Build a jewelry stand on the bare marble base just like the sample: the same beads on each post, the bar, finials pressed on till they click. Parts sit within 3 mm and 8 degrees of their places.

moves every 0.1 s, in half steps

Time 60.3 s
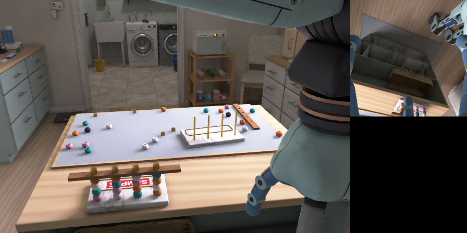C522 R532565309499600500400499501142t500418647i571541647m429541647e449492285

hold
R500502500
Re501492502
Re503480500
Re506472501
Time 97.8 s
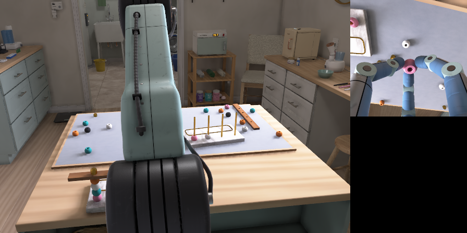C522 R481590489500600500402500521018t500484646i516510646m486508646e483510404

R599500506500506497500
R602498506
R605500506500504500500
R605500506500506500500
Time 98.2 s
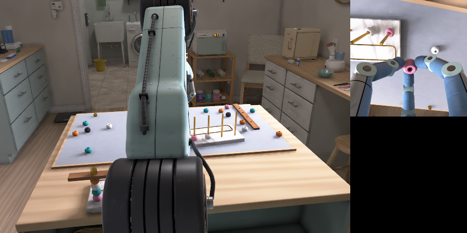C522 R503590491500600500403500524018t500484646i516510646m486508646e494511405

R599500506
R592500506499504498500
R582500507500504497500
R564502503502504499500i494495496m506498497
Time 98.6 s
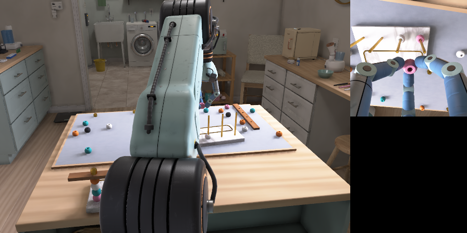C522 R523590492500600500404501527018t500484646i516510646m486508646e504516408

R542502502
hold
R503500500i494496497
hold
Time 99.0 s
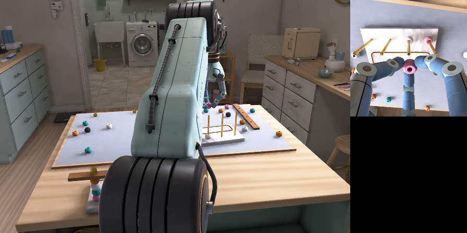C522 R526591492500600500404500528018t500484646i517509646m487508646e507518408

hold
R502514499
R503526498
R503524498
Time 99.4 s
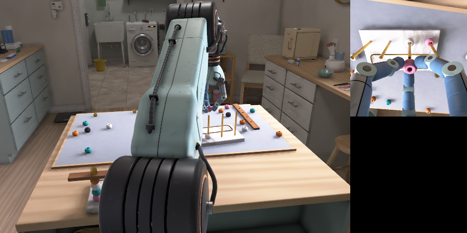C522 R527594492501600500404500528018t500484646i517509646m487508646e507518408

R500520497
R500514500
R500512500i493497498m505498498
R500512500
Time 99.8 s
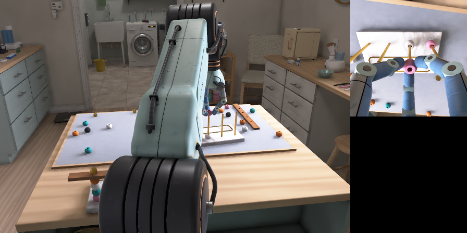C522 R527597492501600500404500528018t500484646i517510646m487508646e507519408

R500518500
R500530500
R500540500
R500544500
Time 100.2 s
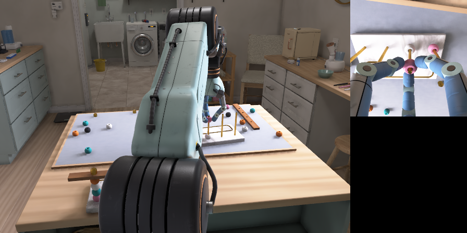C522 R527604492501600500404500528018t500485646i516510647m486508646e507520409

R499544498
R499544498
R500544500
R500532500
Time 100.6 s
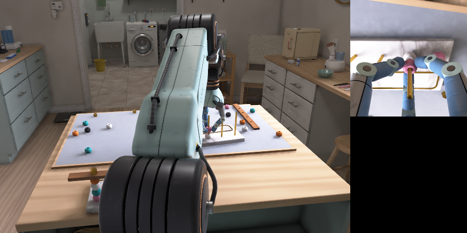C522 R527614492501600500404500528018t500484646i516510646m486508646e507524411

R500516500
R500506500
hold
hold
Rt500502499i497498498m503499499
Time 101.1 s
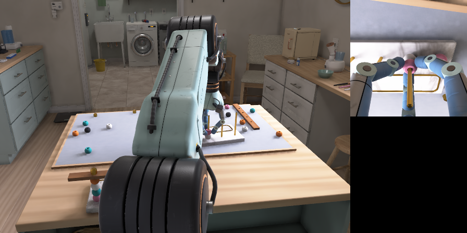C522 R527615492501600500404500528018t500484646i516510646m486508646e507525411

Rt500499500i499500500m501500500
Rt500498500i502501500m498501500
Rt500496500i504502500m496502500
Rt500489500i509505500m490506500
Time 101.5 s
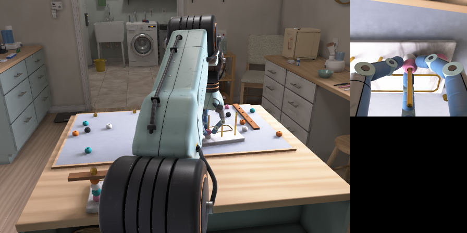C522 R527615492501600500404500528022t500482646i518511647m484509647e507525411

hold
Ri504502500m494504500
hold
R500486500
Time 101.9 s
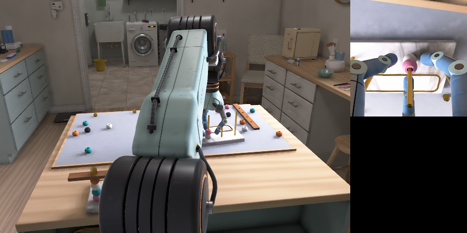C522 R527615492501600500404500528040t500472647i525515647m476514647e507525411

R500458500498500501500
R499430498
R496412498
R476412496
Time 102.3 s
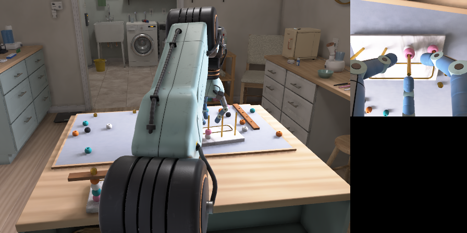C522 R526601491500600500404500528040t500472647i525514647m476514647e507520409

R447422491
R419446488
R404472485
R396490485
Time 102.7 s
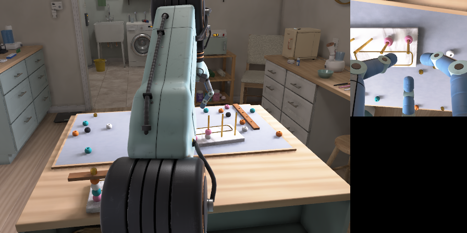C522 R510589489500600500404500528041t500472647i525514647m476514647e498510404

R396498485
R395500484
R394498482
R395500484
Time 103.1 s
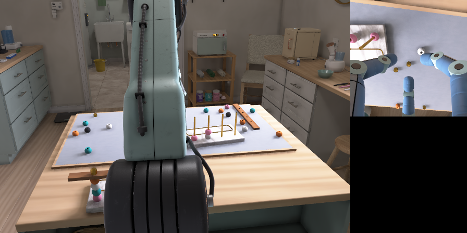C522 R487589485501600500404501528041t500472647i525514647m476514647e487505401

R395500484
R395500484
R394500482
R395500484
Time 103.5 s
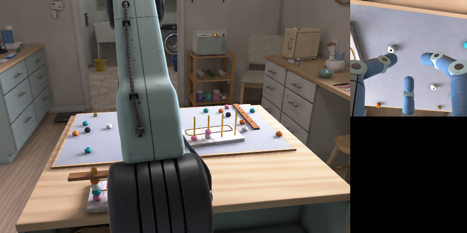C522 R464589481501600500404501528041t500472647i525514647m476514647e477504399

R394502485
R395510484500500503500
R398518484
R405532486
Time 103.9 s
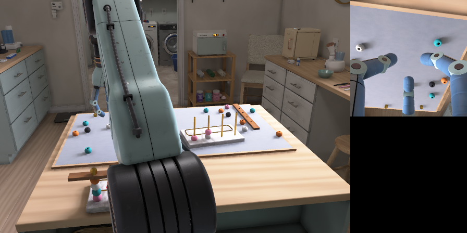C522 R441591478500600500404500528041t500472647i525514647m476514647e467507398

R410550487
R427566489
R447578491
R468576495
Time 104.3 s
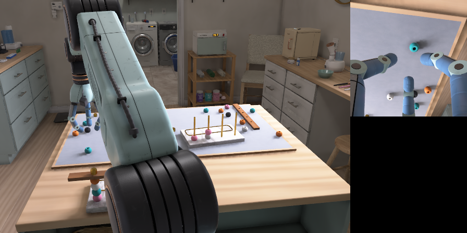C522 R425605475500600499404501528041t500472647i525514647m476514647e458515400

R485564497
R496542498
R500518500
R500504500
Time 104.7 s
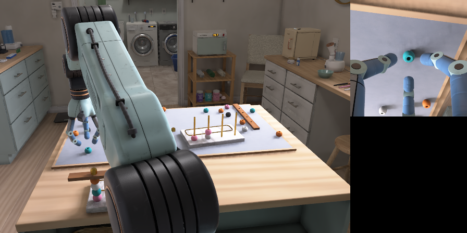C522 R423614475500600499404500528041t500472647i525514647m476514647e456519402

hold
hold
R500516503
R500532503
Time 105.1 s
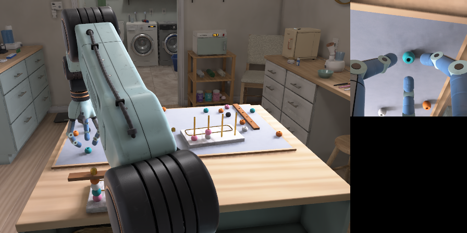C522 R423617475500600500404500528041t500472647i525514647m476514647e456519402

R500536503
R500532503
R500526500503500500500
R500516500
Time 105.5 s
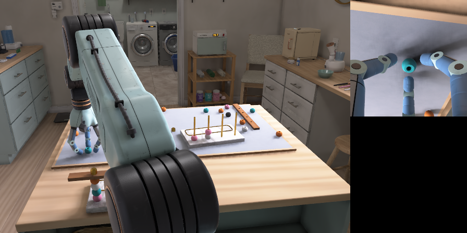C522 R423623475500600501404500528041t500472647i525514647m476514647e455523404

R500508500
hold
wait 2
Rt500505500i496497500m505497500
hold
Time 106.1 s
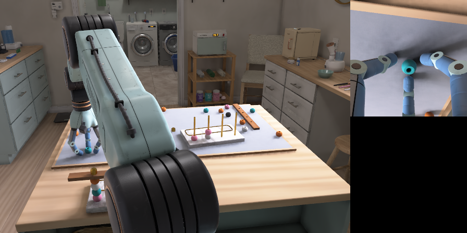C522 R423624475500600501404500528039t500473647i524514647m477514647e455523404

Rt500505500i496497500
Rt500505500i495498500m505497500
Rt500505500i495498500m505497500
Rt500505500i495498500m505497500
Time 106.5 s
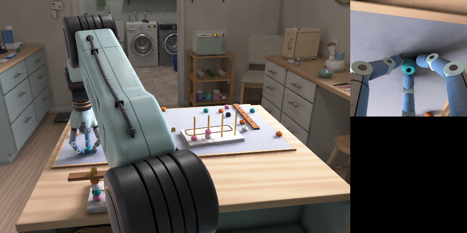C522 R423624475500600501404500528025t500480647i518511647m483510647e455523404

Rt500505500i495497500m505497500
Rt500505500i495497500m505497500
Rt500502499i497498498m504498498
Rt500505497i493496496m507496496
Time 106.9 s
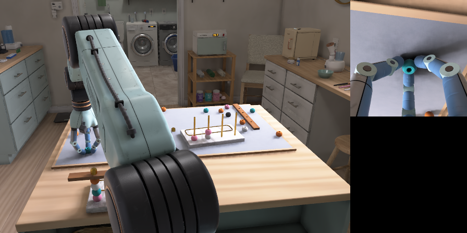C522 R423624475500600501404500528019t500483647i516509648m485509648e455523404

hold
hold
R500484500t500504498
R500458500497500500500
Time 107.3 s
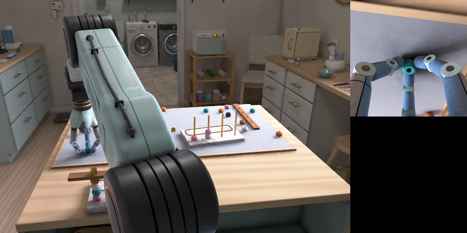C522 R423623475500600501404500528019t500483646i516509647m486508647e455522403

R500432500
R500412500
R500400500
R500400500
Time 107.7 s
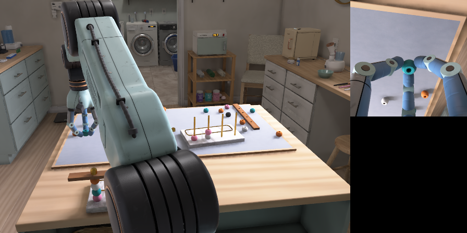C522 R423604475500600500404500528019t500483646i515509647m486508647e457515400

R501410502
R501424502
R500448500
R500478500
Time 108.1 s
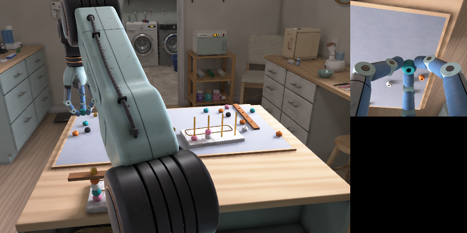C522 R423588476500600500404500528019t500483646i515509647m486508647e458511398

R500496500
hold
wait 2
B498498502
B495496503
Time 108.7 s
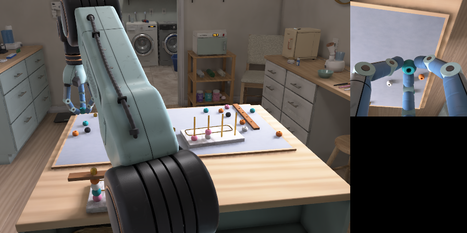C522 R423587475500600499404500528019t500483646i515509647m486508647e458511397

B491493505
B488491506
B486488508
B484486509
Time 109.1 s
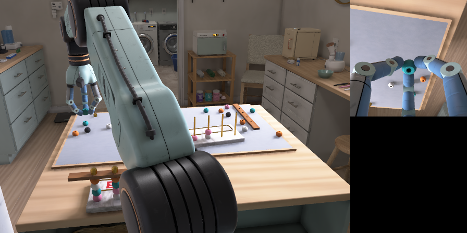C522 R426587473500600499404500526019t500483646i515509647m486508647e463511396

B481484511
B478481513
B476479514
B474478515
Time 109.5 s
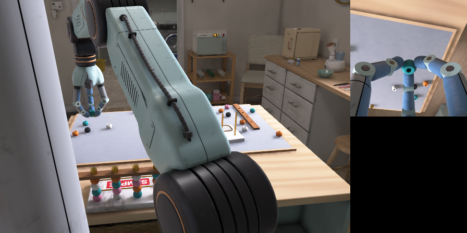C522 R433587469500600500403500523019t500483646i515509647m486508647e473511393

B471476516
B469473518
B467471519
B465470520
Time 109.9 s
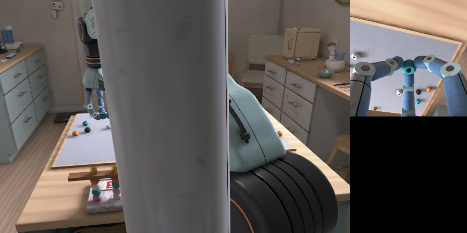C522 R443587464500600500402500517019t500483646i515509647m486508647e487511390

B463469521
B462468522
B460465523
B459464524
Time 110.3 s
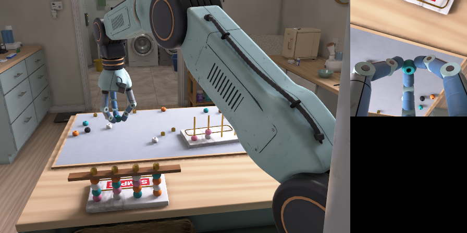C522 R456587457500600500401500511019t500483646i515509647m486508647e505511387

B458463524
B457463525
B455461526
B454460526
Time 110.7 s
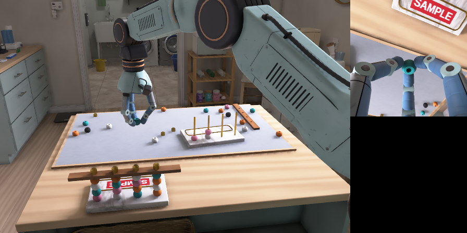C522 R471587451500600500400500503019t500483646i515509647m486508647e526511385

B454459527
B454459527
B453459527
B452459527
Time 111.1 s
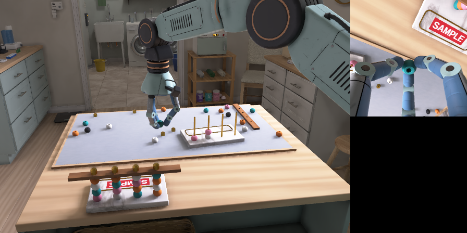C522 R488587447500600500400500495019t500483646i515509647m486508647e548511385

B453460527
B453459528
B453459527
B454460526
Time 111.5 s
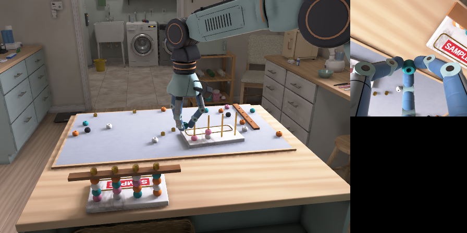C522 R506587443500600500401500486019t500483646i515509647m486508647e570511387

B455461526
B456461526
B457462525
B458464524
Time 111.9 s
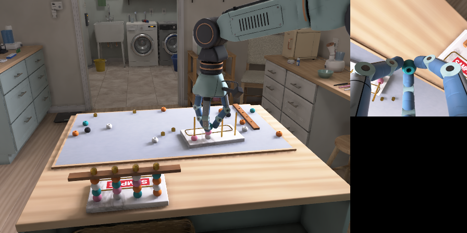C522 R523587441500600500402500479019t500483646i515509647m486508647e591511390

B458464524
B461466523
B462467522
B463468521
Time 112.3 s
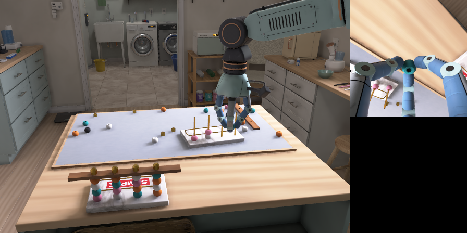C522 R538587441500600500404500472019t500483646i515509647m486508647e610511394

B465470520
B467472519
B470474517
B472476516
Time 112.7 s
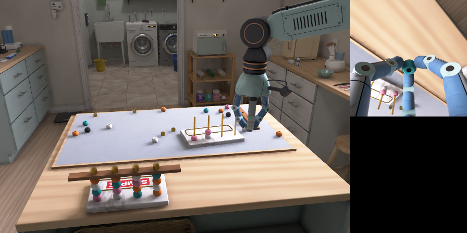C522 R551587441500600500406500466019t500483646i515509647m486508647e625511399

B474478515
B477480514
B479482512
B482485510
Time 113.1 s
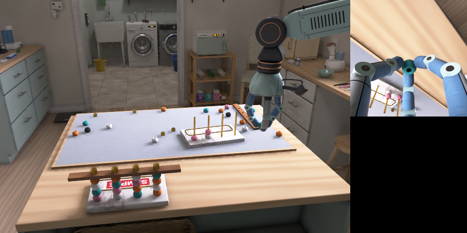C522 R560587442500600500407500462019t500483646i515509647m486508647e636511403

B484487509
B487489508
B489491506
B492493504
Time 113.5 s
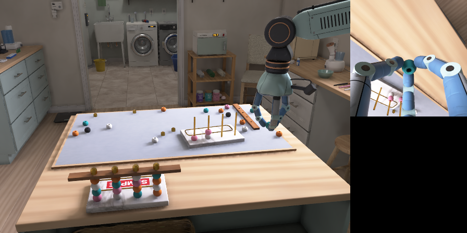C522 R565587442500600500408500460019t500483646i515509647m486508647e642511405

B495496503
hold
hold
hold
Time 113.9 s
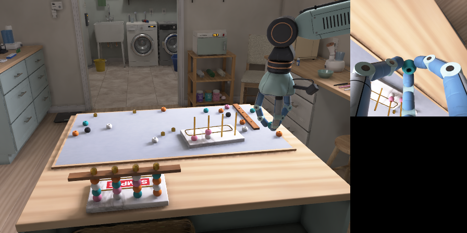C522 R565587442500600500409500459019t500483646i515509647m486508647e643511405

hold
hold
hold
B500498501
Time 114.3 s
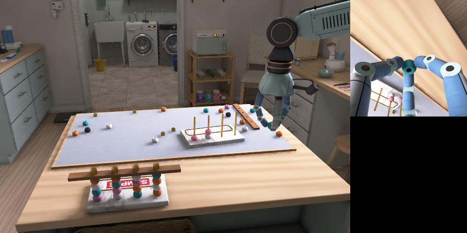C522 R566587442500600500409500459019t500483646i515509647m486508647e643511405

B500496502
B500493504
B501491505
B501489506
